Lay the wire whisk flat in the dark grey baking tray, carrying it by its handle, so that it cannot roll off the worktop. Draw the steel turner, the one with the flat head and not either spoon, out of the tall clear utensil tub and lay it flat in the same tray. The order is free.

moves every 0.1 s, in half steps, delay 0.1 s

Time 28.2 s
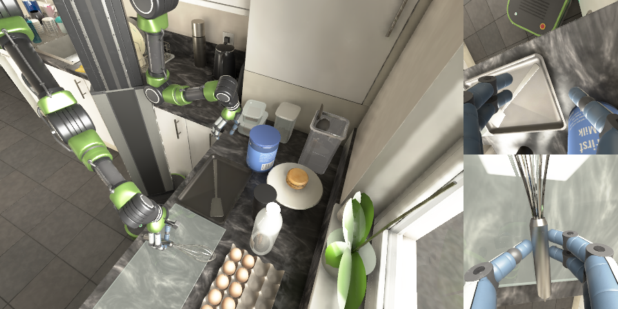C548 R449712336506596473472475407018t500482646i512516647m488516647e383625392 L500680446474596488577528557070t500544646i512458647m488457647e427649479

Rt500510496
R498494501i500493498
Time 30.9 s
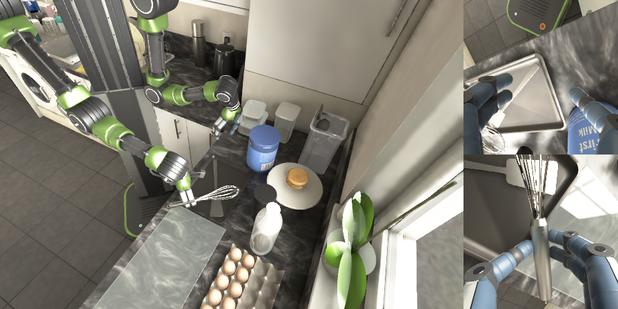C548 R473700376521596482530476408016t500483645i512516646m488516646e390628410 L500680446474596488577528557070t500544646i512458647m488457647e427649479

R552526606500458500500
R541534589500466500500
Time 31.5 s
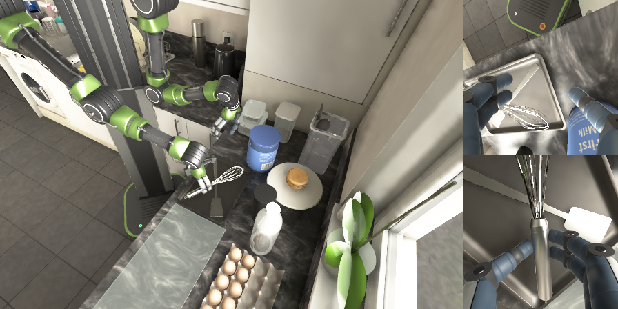C548 R481708393524596487551476417016t500483645i512516646m488516646e399622414 L500680446474596488577528557070t500544646i512458647m488457647e427649479

hold
hold
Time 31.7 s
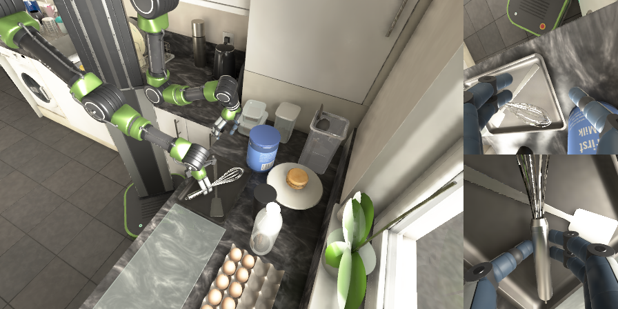C548 R481711393524596487551476417016t500483645i512516646m488516646e402620414 L500680445474596488577528557070t500544646i512458647m488457647e427649479

hold
hold
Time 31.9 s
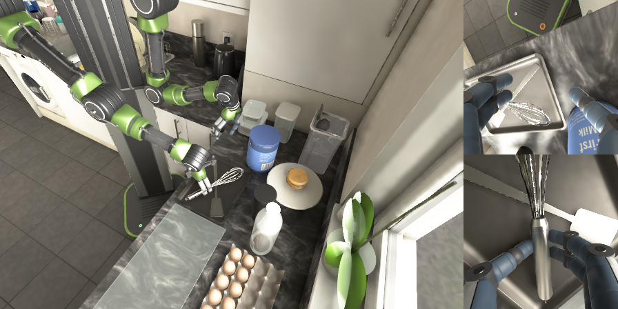C548 R481711393524596487551476417016t500483645i512516646m488516646e402620414 L500680446474596488577528557070t500544646i512458647m488457647e427649479

hold
Rm500494498
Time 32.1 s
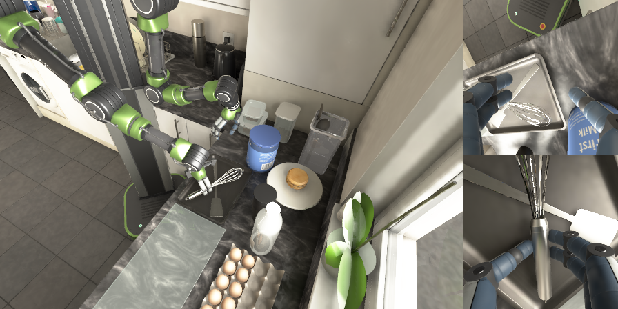C548 R481711393524596487551476417016t500483645i512516646m488516646e402620414 L500680446474596488577528557070t500544646i512458647m488457647e427649479

R497498500t500504499i500497499m500497499
R499498498499500498500t500499500i500501500m500501500
Rt500498500i500502500m500502500
R497496500t500497500i500503500m500503500
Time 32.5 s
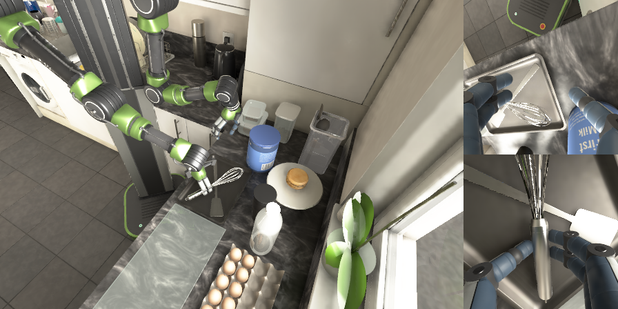C548 R481711393524596487551476417018t500482645i512517646m488517646e402619414 L500680446474596488577528557070t500544646i512458647m488457647e427649479

R495486504t500497500i500504500m500504500
R492472503t500491500i500509500m500509500
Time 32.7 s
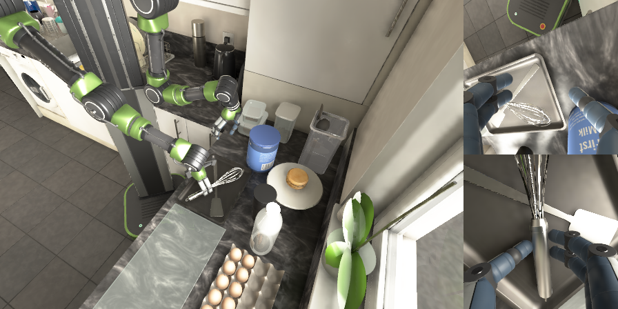C548 R482711393525596487551476417021t500480645i512518646m488518646e401620414 L500680446474596488577528557070t500544646i512458647m488457647e427649479

R486458505t500483500i500517500m500517500
R478444504t500478500i500522500m500522500
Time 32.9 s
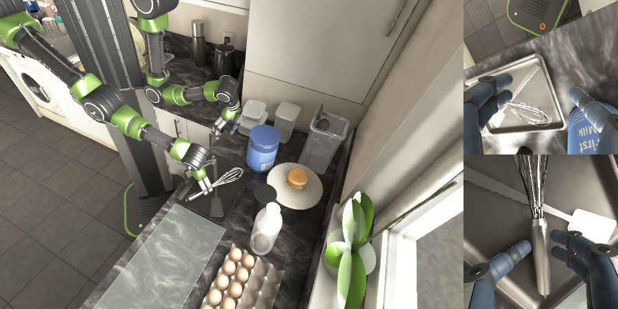C548 R481709393525596487551476418030t500476645i512523646m488523646e399623415 L500680446474596488577528557070t500544646i512458647m488457647e427649479

R460430503
R444418503499502498500t500490500
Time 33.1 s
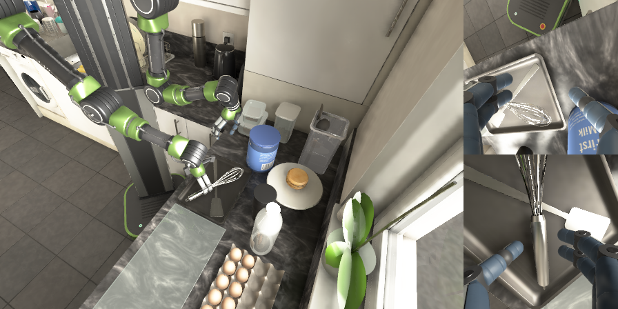C548 R480704393525596487551475418056t500462645i512536647m488536647e394627416 L500680446474596488577528557070t500544646i512458647m488457647e427649479

R428410502495506491500
R421408503493510481500
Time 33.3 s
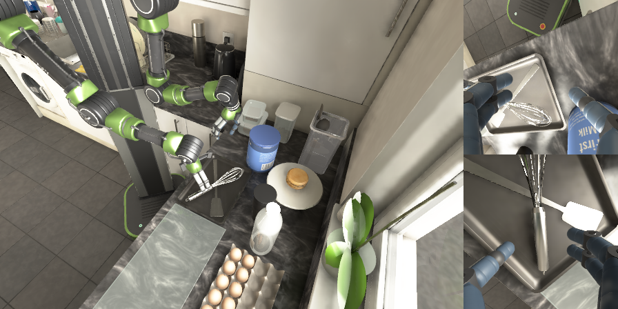C548 R476699393525596487551475417067t500457645i512541647m488541646e391630417 L500680446474596488577528557070t500544646i512458647m488457647e427649479

R418412502489514473500
R422418504488516469500
